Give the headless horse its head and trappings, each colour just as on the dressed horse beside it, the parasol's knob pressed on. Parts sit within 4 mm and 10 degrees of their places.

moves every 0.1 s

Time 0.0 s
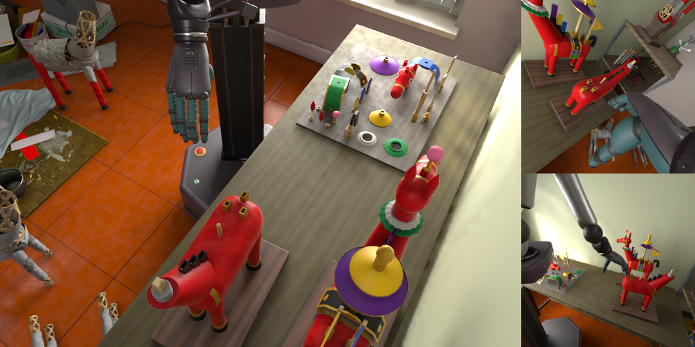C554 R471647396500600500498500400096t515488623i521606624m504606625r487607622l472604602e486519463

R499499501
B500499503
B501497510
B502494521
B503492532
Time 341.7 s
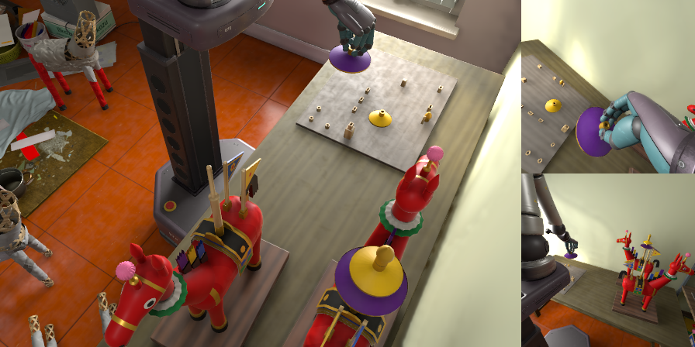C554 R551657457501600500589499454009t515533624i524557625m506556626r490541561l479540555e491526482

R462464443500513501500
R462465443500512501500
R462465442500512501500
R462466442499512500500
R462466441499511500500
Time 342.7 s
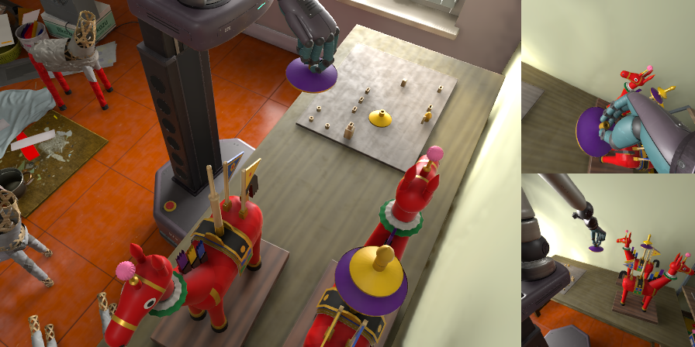C554 R522629412500600500571500430009t515533624i524557625m506556626r490541561l479540555e458522483

R462468441499507500500
R462469441499507501500
R462469441500506501500
R461470440500506501500
R461471439500506500500
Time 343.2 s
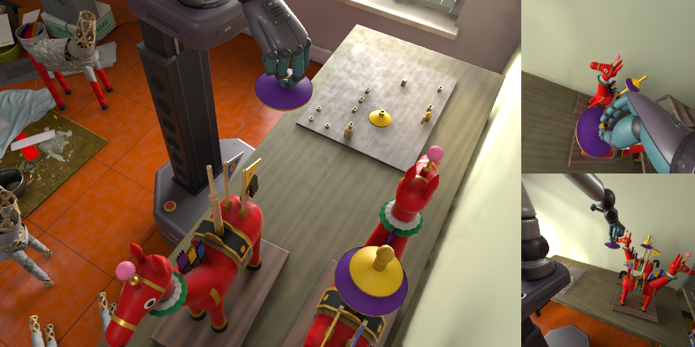C554 R507617388500600500564500423009t515533624i524557625m506556626r490541561l479540555e468522481

R461472439499505500500
R461474439499505500500
R460476439499504500500
R460479438500504500500
R460485438500504500500
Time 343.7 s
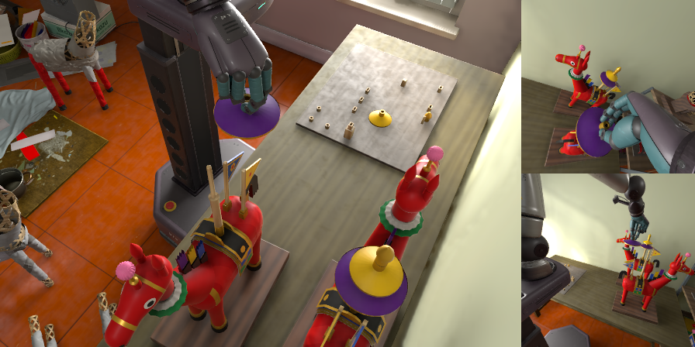C554 R492606364500600500559500419009t515533624i524557625m506556626r490541561l479540555e487526466

R461493440e521524437
R468505452500503500500
R476515466
R486515482t498505499r499501499
R493510493
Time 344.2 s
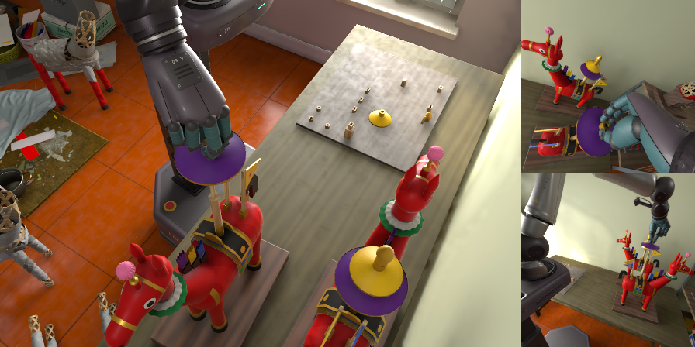C554 R481608345499600500556501417009t515532624i524557625m506556626r490541560l479540555e492534446

hold
hold
hold
hold
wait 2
R500499502t500506498
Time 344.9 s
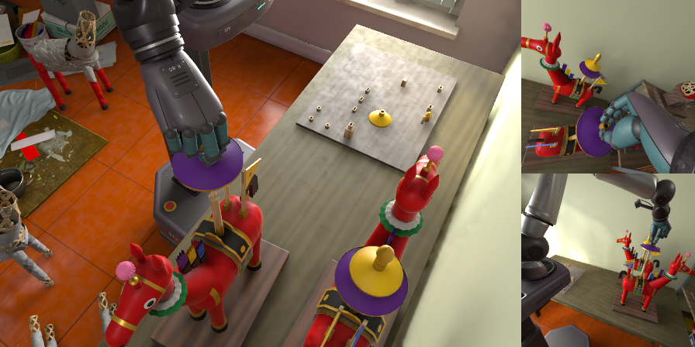C554 R480609345499600500556500417010t514532625i524557625m506556626r490542560l479540555e492534445

hold
hold
hold
hold
R499500502499500499500
R499502502497500499500
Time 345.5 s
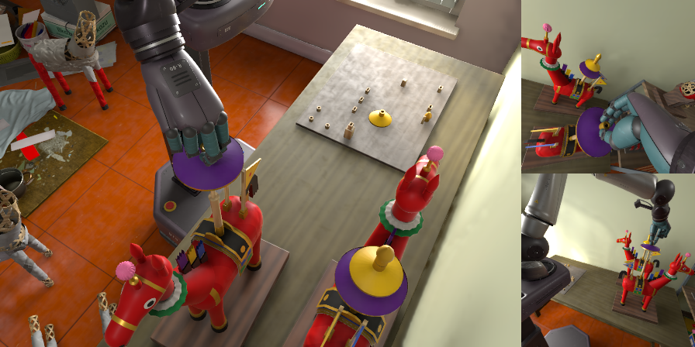C554 R480609345500600500556500417009t515532624i524557625m506556626r490542560l479540555e492534445

R498505503496500499500
R498506503495500499500
R498507502
R499507501t501505499
R499507501
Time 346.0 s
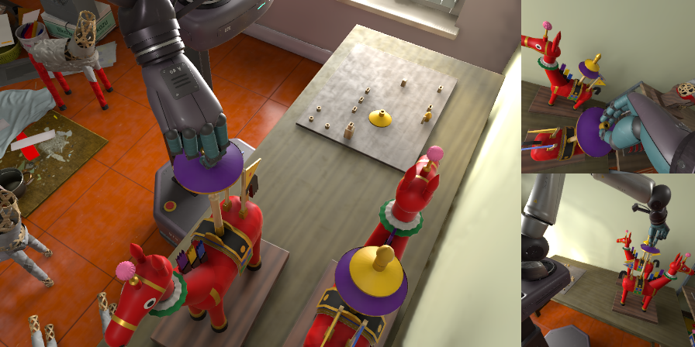C554 R480611345501600495556495417009t515532624i524557625m506556626r490542560l479540555e491533446

R499507501
hold
hold
hold
hold
R499510502
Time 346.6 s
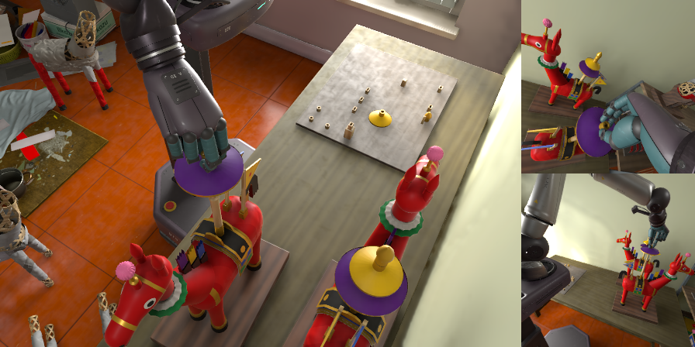C554 R480613345501600495556495417009t516532624i524557625m506555626r490542560l479540555e491533446

R499520502
R499530501
R499533500e504509486
R499535501
R499534501
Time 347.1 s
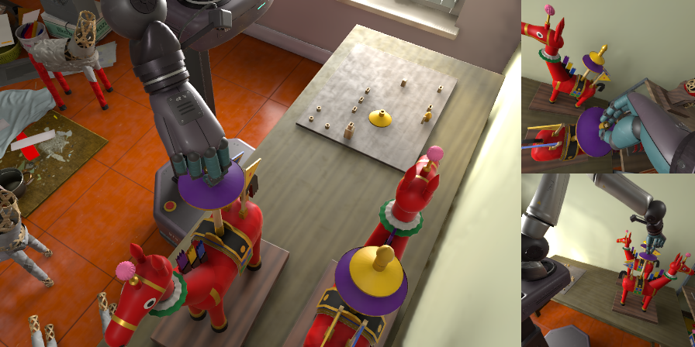C554 R480624345501600495556495417009t516532624i524557625m506555626r490542560l479540555e492536442

R499529501
R499523502
R499514501
hold
hold
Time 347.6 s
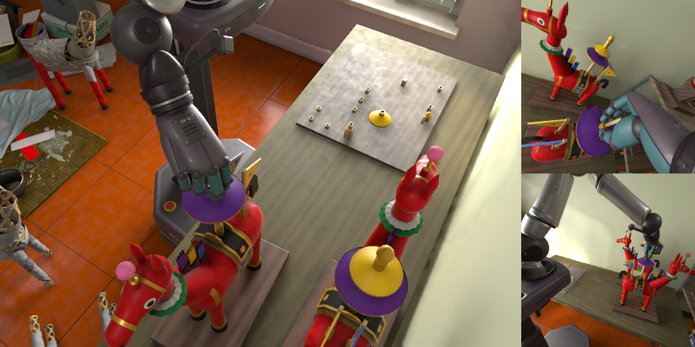C554 R480633345501600495556495417009t516532624i524557625m506555626r490542560l479540555e492538438

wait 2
Rt499503499i500499499m500498499
Rt500499500i500499500m500499500
Rt500498500i500502500m500502500
Rt500496500i500504500m500505500
Rt500490500i501512500m500514500r500499502l500500501
Rt500491500i500512500m500514500r500500502l500499502
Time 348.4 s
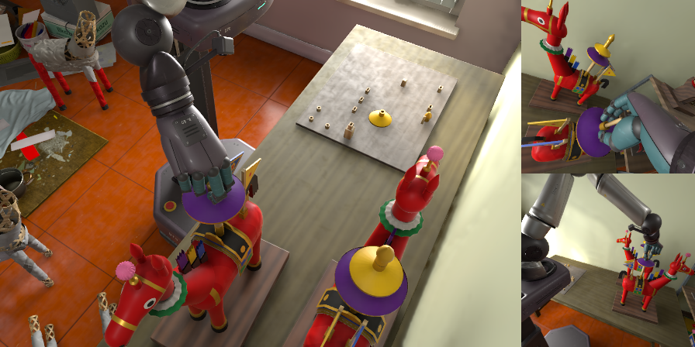C554 R480633345501600495556495417020t515527625i524562625m506561626r490541560l478540555e492538438

Rt500496500r500500503l501498503
Rm500503500r500500502l501499503
Rr500500502
Rr500500502
R499492501l500500501
R499481501l500500501
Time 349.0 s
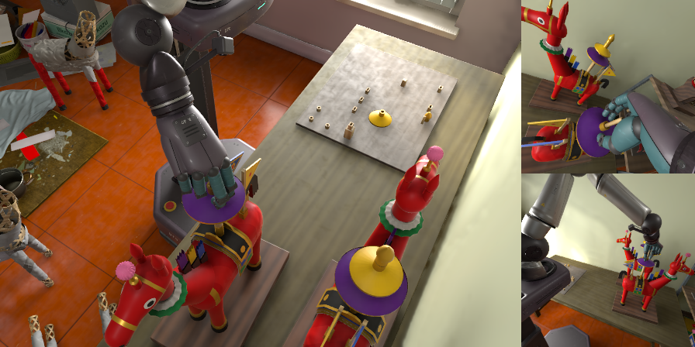C554 R480633345501600495556495417033t515523625i524570625m506570626r490541565l479539559e492538438

R499468501r500499501
R500460501
R501455503r500499501e500489520
R504452507e500488524
R513459517500502499500e501485534
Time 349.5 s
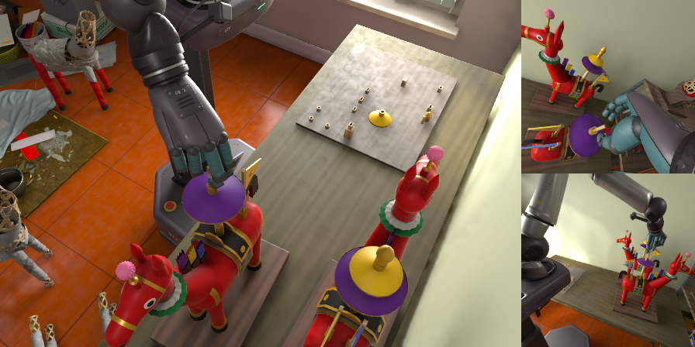C554 R480620345501600495556495417033t515523625i524570625m506570626r490540566l479539559e491534445

R525473532500504500500
R535492546500507500500
R542507553500508500500
R543518555501509500500
R543525554501509500500
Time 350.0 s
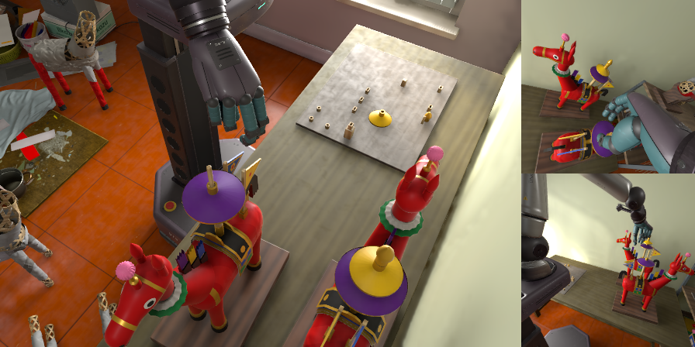C554 R492613359501600494550495413033t515523625i524570625m506570626r490540566l479539559e489526465

R542529553501508500500e489492539
R542531552501507500500e494495533
R541533552501506500500e500498528
R541534552500505500500
R541535551500504500500
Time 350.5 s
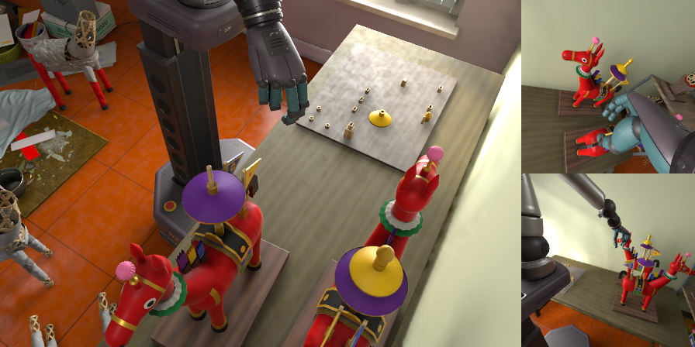C554 R509625380500600496540496408033t515523625i524570625m506570626r490540566l479539559e486524478

R540536551
R540536550501501500500
R539537550501499500500
R539538549501498500500
R538538549501496500500
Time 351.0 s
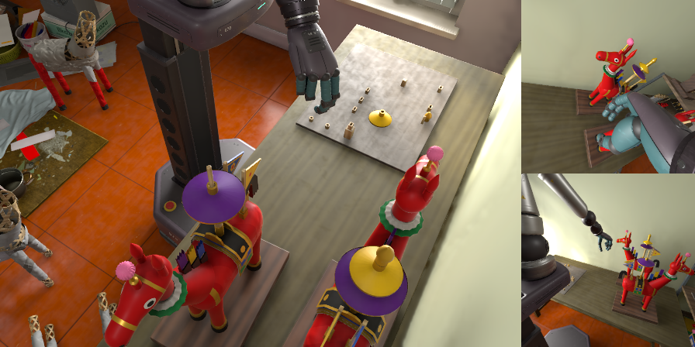C554 R527641402500600496538497408033t515523625i524570625m506570626r490540566l479539559e494526485

R538539549501494500500
R538539549501492500500
R538539548501490500500
R538540548501488500500
R538540548501486500500
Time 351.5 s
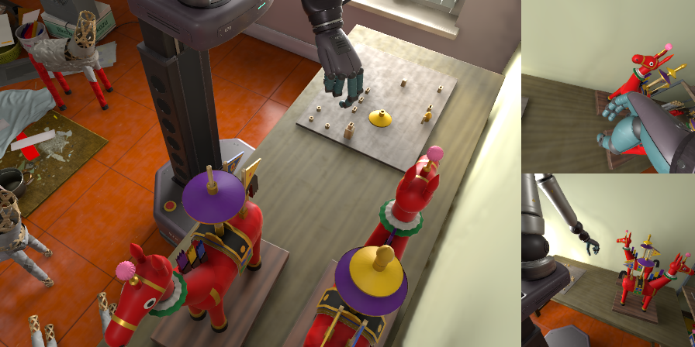C554 R542657421499600497548498412033t515523625i524570625m506570626r490540566l479539559e502530481

R538541549501484499500
R538541548501482499500
R538542548502480499500
R537542547502478500500
R536543547502477500500
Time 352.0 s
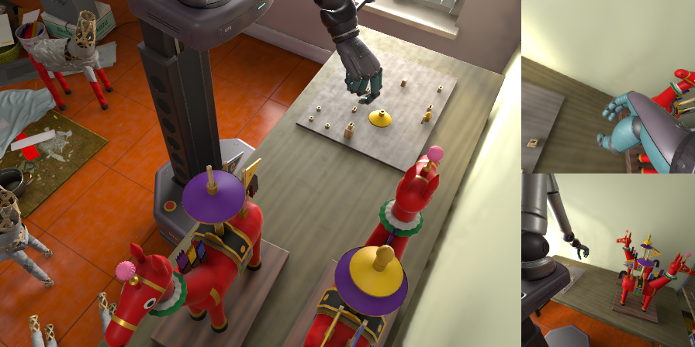C554 R556672438499600497566498425033t515523625i524570625m506570626r490540566l479539559e517538475

R535542546501476500500
R534541544501475500500
R532540541501475500500
R530540539501474499500
R528539537501474499500
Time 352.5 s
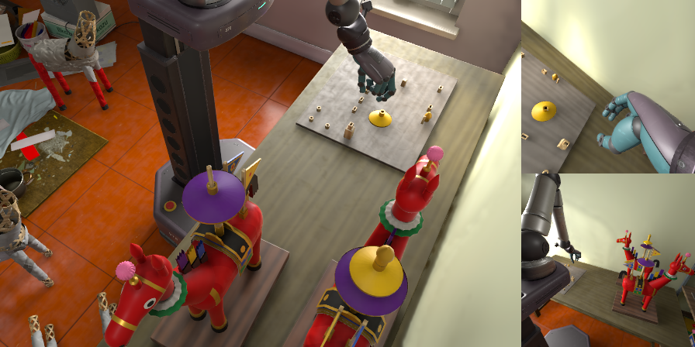C554 R570689455499600498587500450033t515523625i524570625m506570626r490540566l479539559e532552471

R527538536501474499500
R526538534500475500500
R525538532500475500500
R524539531500475500500
R523539529501475500500
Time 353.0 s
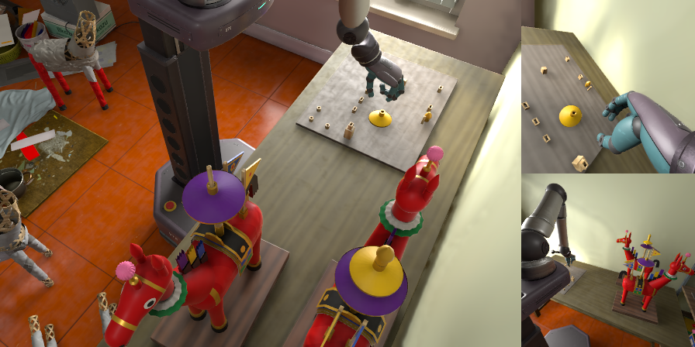C554 R582705469499600498599500483033t515523625i524570625m506570626r490540566l479539559e542568467

R522542529501475500500
R522546527501476500500
R518547524500480500500
R513544518500486500500
R507534511
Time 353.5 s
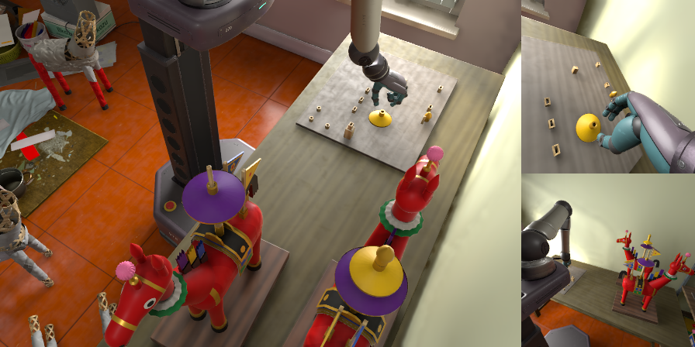C554 R591724481499600498599501517033t515523625i524570625m506570626r490540566l479539559e549586462

R503520505
R500509502500499499500
hold
hold
R499499500
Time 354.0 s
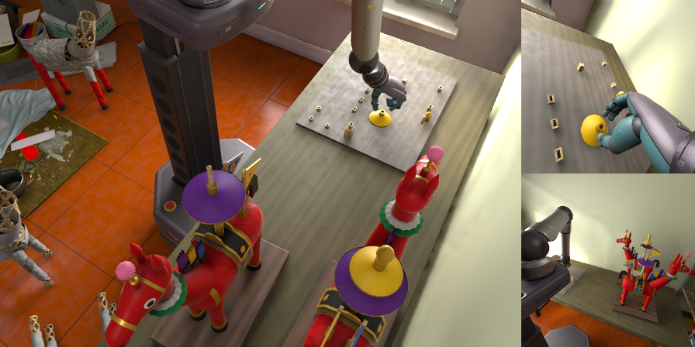C554 R592729482499600498598501520033t515523625i524570625m506570626r490540566l479539559e550592462

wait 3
R499499499
hold
hold
R499505499
R498512499501499500500
R498516499
R499515499
R499510499
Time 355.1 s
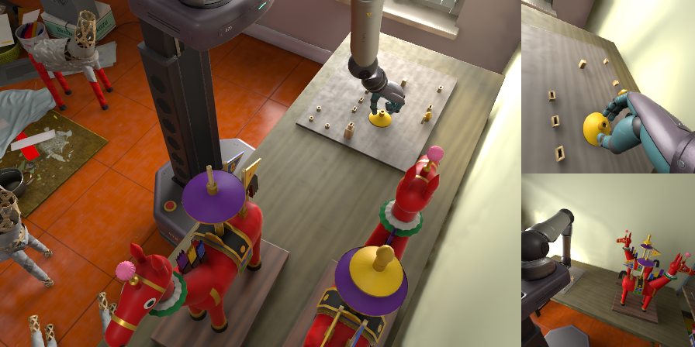C554 R592733482499600499598501521033t515523625i524570625m506570626r490540566l479539559e550596460

R499505499500500500500
hold
hold
R499499500
hold
Rt500506500i500495500m500494500
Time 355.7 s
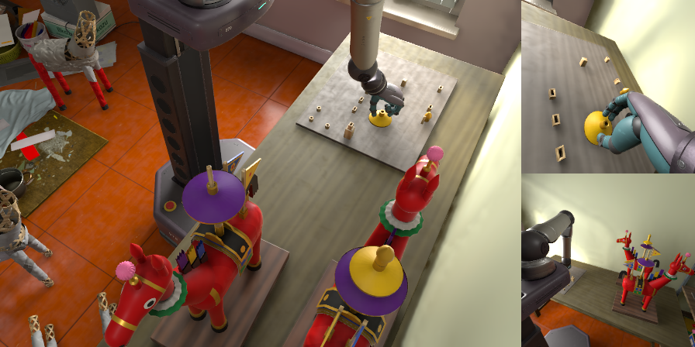C554 R592735481499600499598501521033t515523625i524570625m506570626r490540566l479539559e551598460

hold
Ri500495500m500494500
Rt500505500i500495500m500494500
Ri500495500m500494500
Rt499504500i500495500m500494500
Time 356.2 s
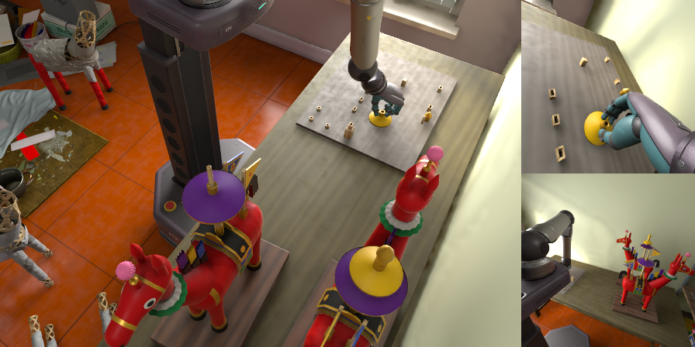C554 R592735481499600499598501521015t516531625i524562625m506560626r490540566l479539559e551598460

Rt499505500i500495500m500494500
Rt500505500i500495500m500494500
Rt500500499i500494500m500499499
Rt501505498i499498499m500497498r500500499
Rt501508498r500500497l500501498
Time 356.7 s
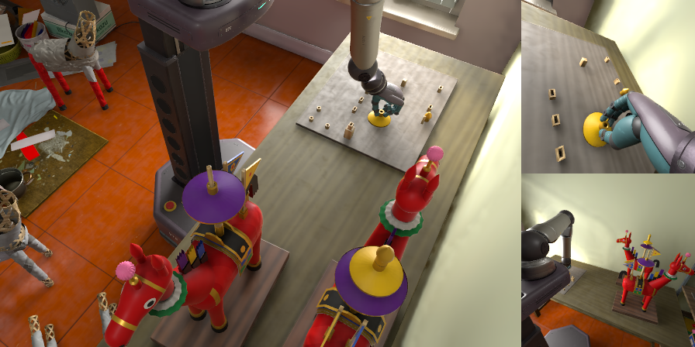C554 R592735481499600499598501521010t515532624i524558626m506556625r490540565l479539559e551597460

Rt501507498i499500499m500498499l501500497
Rr500500497l501500497
Rt500505499i500497499r500501498l500501498
Rr500501498
hold
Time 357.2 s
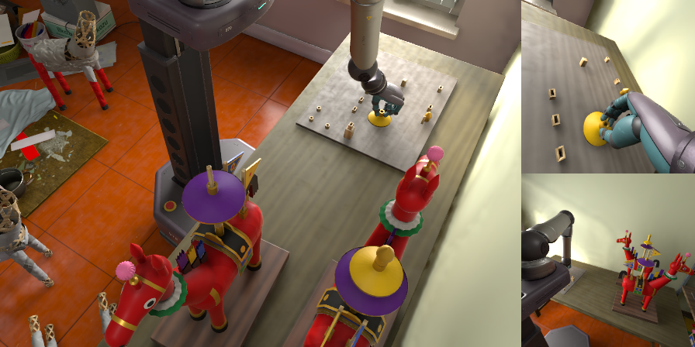C554 R592735481499600499598501521010t515533625i524559625m506556625r490541561l478540556e551598460

hold
R498487499
R496474497500501500500
R491457490500503500500
R484447482500506500500
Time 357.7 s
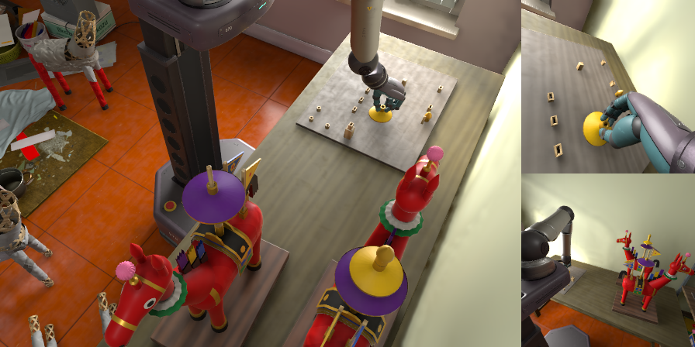C554 R591727480499600499598501519010t515533625i524559625m506556625r490541561l478540556e549591460

R477441473500510500500
R472440467500512500500
R468442462500514500500
R466444460500514500500t500506498r500501499l501500499
R464446458500515500500
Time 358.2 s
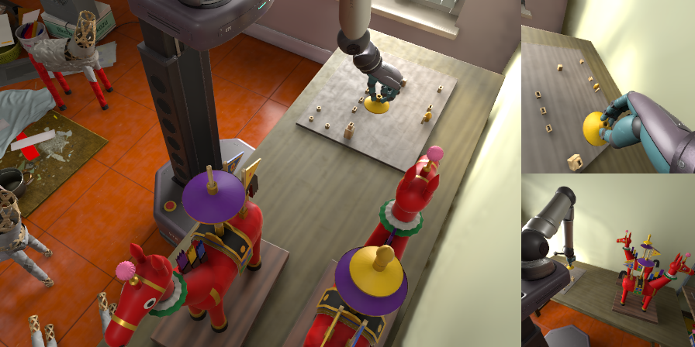C554 R580704466499600499600501502010t515533625i524559625m506556626r490541561l479540555e539568455

R464447457500515500500
R463449456500515500500i499497499r500500499
R462450456500515500500
R461451455500515500500
R461451455500515500500
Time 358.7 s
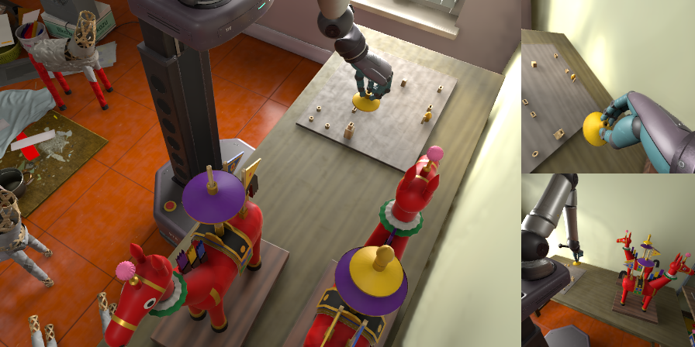C554 R565684449500600500598500481010t515533624i524559625m506556626r490541560l479540555e521548450

R461452454500515500500
R460452454500515500500
R460453454500515500500
R460453453500515500500
R460454453500514500500
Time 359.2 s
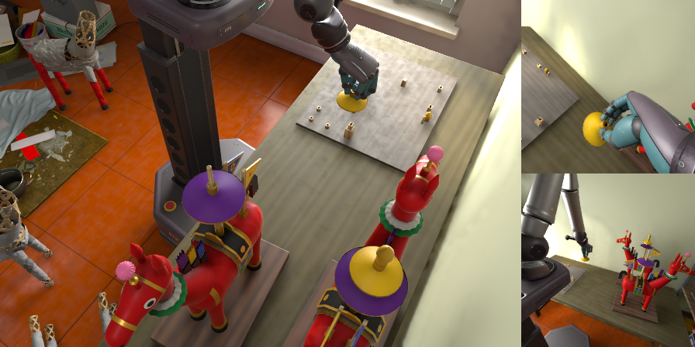C554 R552667432500600500593500463010t515533624i524559625m506556626r490541560l479540555e496533450

R460455453500514501500
R463460457500513501500
R467465462500512501500
R470469466500511500500
R472470467500510500500
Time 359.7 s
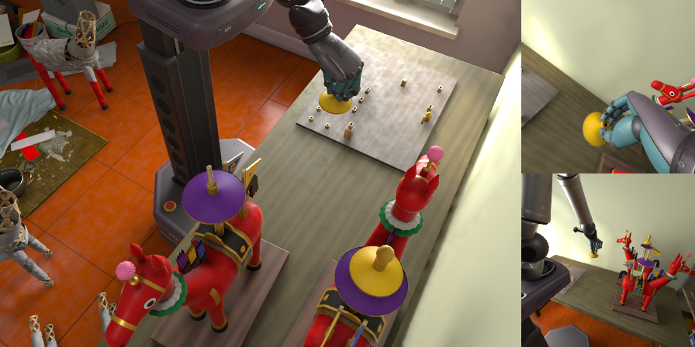C554 R538652416499600500585501448010t515533624i524559625m506556626r490541560l479540555e472527454

R473471467500510500500
R472471467500510500500
R469468464500511499500e459500511
R465463459500513499500e461500515
R461460455500514500500e464501517
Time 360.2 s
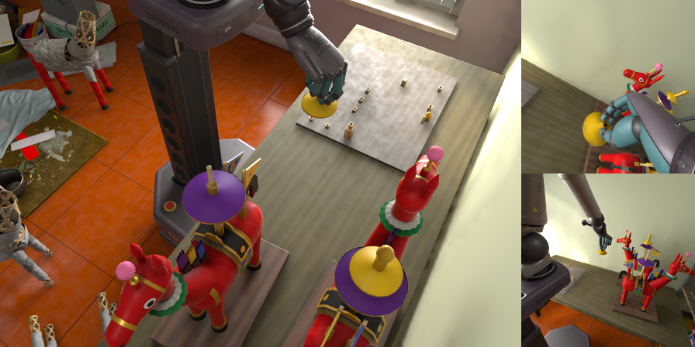C554 R526638401500600500576500434010t515533624i524559625m506556626r490541560l479540555e454526456

R459458452500515500500e469501517
R457459450500515500500
R457459450500515500500
R457460450500515500500
R457461450499515500500
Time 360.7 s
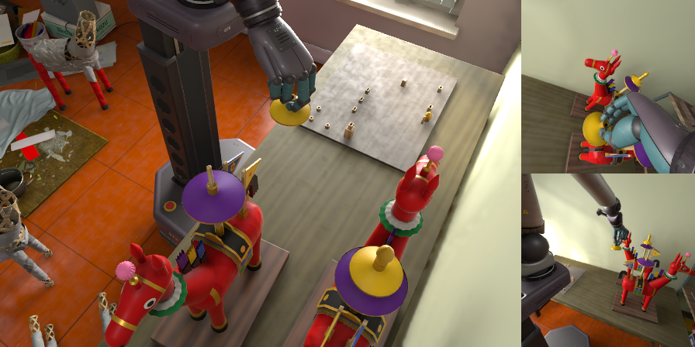C554 R509622381500600501561500421010t515533624i524559625m506556626r490541560l479540555e444527462

R457462449499515500500
R456463449499515500500
R456466448500515500500
R455468447500515500500t499505499
R455474446500514500500e489510477
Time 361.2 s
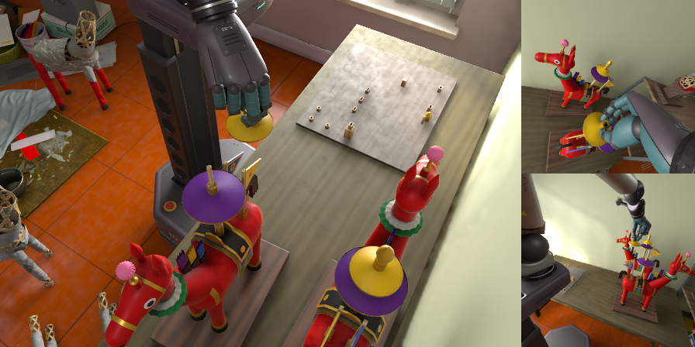C554 R492608360501600500543500410010t515533624i524559625m506556626r490541560l479540555e442528460

R455482447500513500500
R462497456500510500500
R471511467
R483515482
R492511492
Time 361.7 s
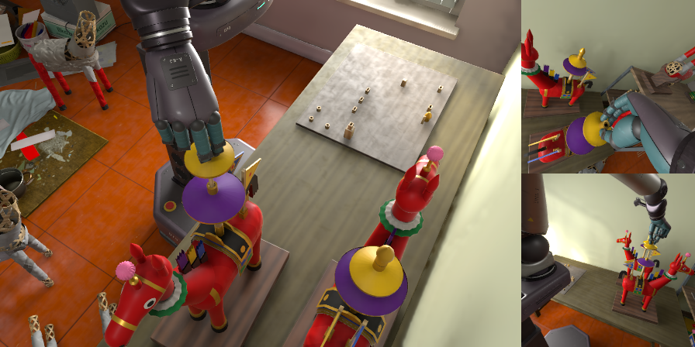C554 R480609345501600501533500406010t514533625i524559625m506557626r490541560l479540555e437533450

hold
hold
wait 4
R501500502
hold
hold
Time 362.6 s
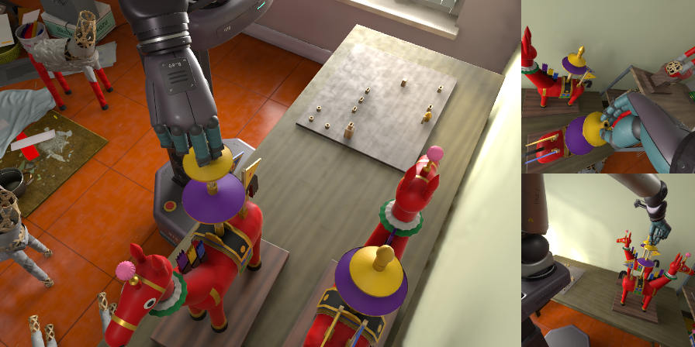C554 R479610345501600500533500406010t514533625i524559625m506557626r490541560l479540555e437533449

R500499501
Rt501506498
hold
hold
R500501501499501501500
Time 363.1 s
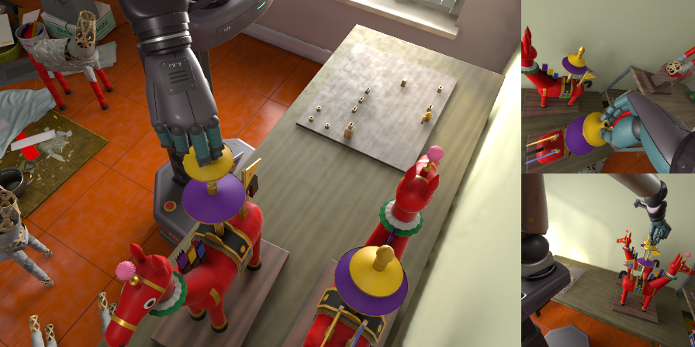C554 R480609345501600500533500406010t515533624i524559625m506557626r490541560l479540555e437533449

R500504502498501502500
R501506502497501503500
R501507503497500503500
R501507502
R500507502
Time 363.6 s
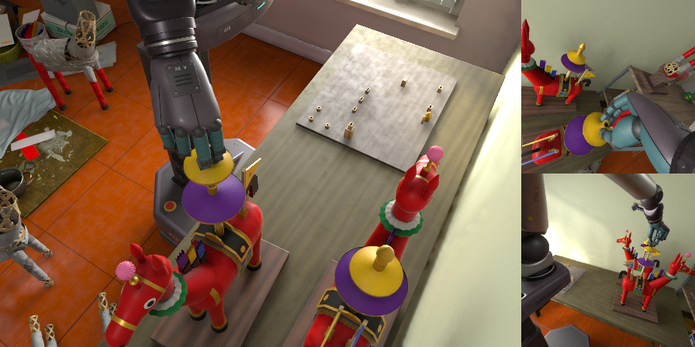C554 R480612345497600497533498405010t515533624i524559625m506557626r490541560l479540555e439532450

R500507501
R500506501
hold
hold
hold
hold
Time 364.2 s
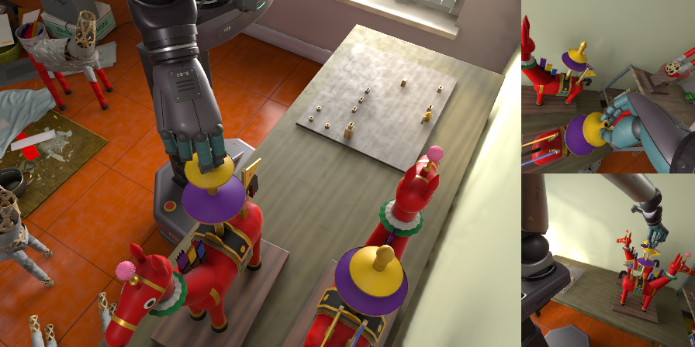C554 R480614345497600497533498406010t515533624i524559625m506557626r490541560l479540555e439533449

R499508501
R500517501
R500524501
R501526501
R501523501
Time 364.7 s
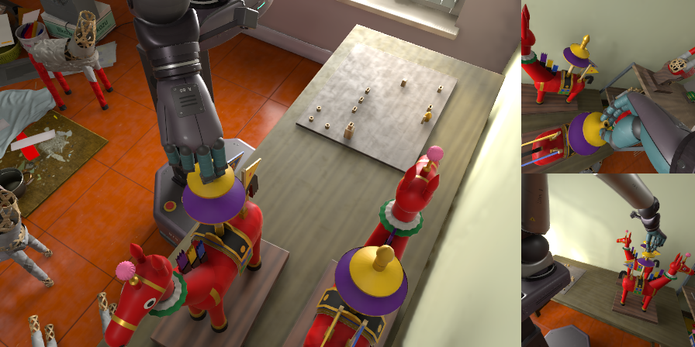C554 R480621345497600497533498406010t515533624i524559625m506557626r490541560l479540555e439533447

R500517502
R500510502
hold
hold
hold
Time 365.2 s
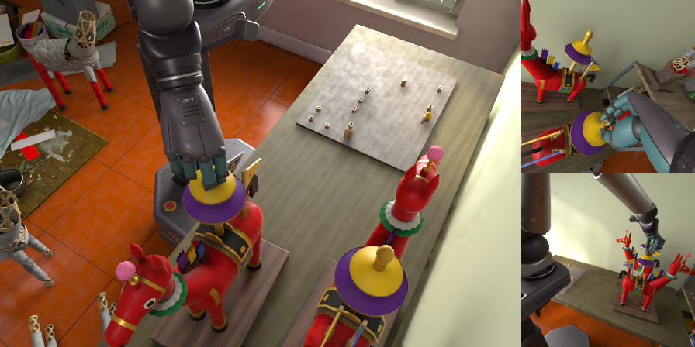C554 R480625345497600497533498406010t515534624i524559625m506557626r490541560l479540555e440534445

R500500501
hold
Rt500503500i500498500m500499500
Rt500499500i500499500m500499500
Rt500498500i500502500m500502500
Rt500496500i500505500m500505500
Rt500490500i501511500m500514500r500500502l500500501
Rt500489500i500512500m500515500r500499503l500499502
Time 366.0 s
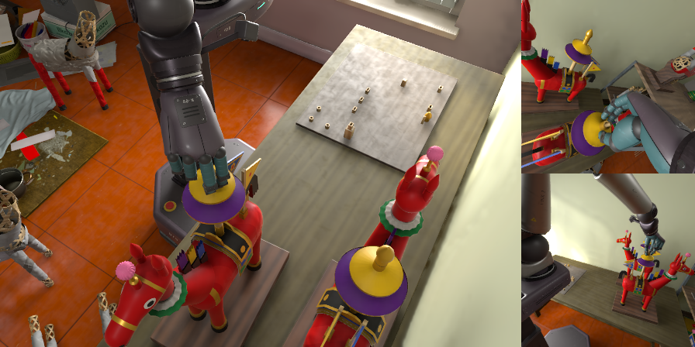C554 R480625345497600497533498406026t515526625i525566626m506566626r490541561l479540555e440534445

Rr500498503l500499504
Rt500497500r500499503l500499503
hold
Rr500500502l500500501
R500492501
R499480501e497498507
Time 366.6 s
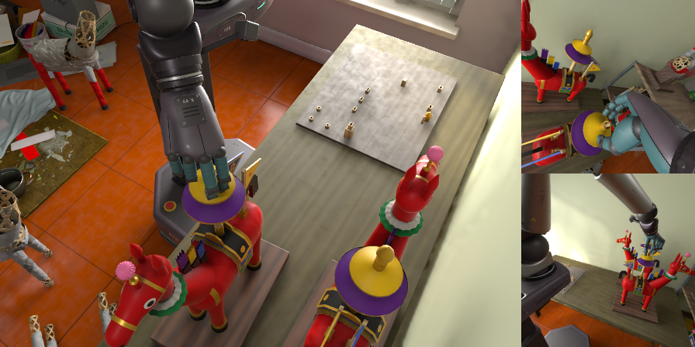C554 R480625345497600497533498406038t514521625i524573626m506573626r490540565l478539559e440534445

R503468504r500501501l501500501e499494514
R510460510e503490520
R522464521500498500500
R536478534500496500500
R546495544500494500500
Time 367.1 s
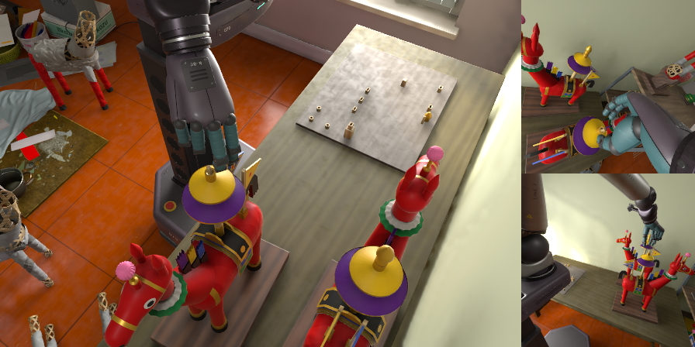C554 R485612350497600497534498406038t514521625i524573626m506573626r490540566l479539560e442530453

R552509549500492500500
R553518550501491500500
R552523549501491500500
R552526549501491499500e520494509
R551528548501491499500e521496505
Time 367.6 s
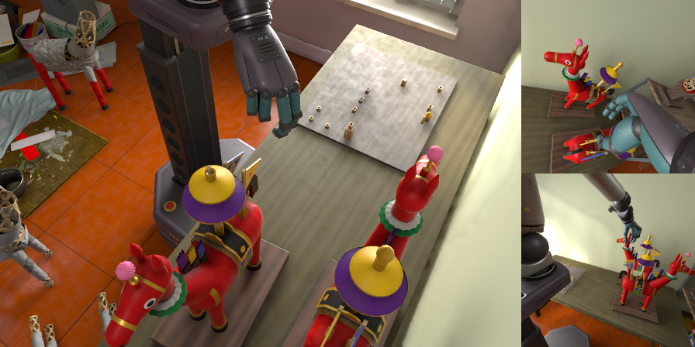C554 R506618369497600497544498410038t514521625i524573626m506573626r490540566l479539560e452526460

R551530548501491499500e522497502
R550531547501491500500e525497499
R550532547500491500500e528498497
R550532547500491500500
R549533547500491499500
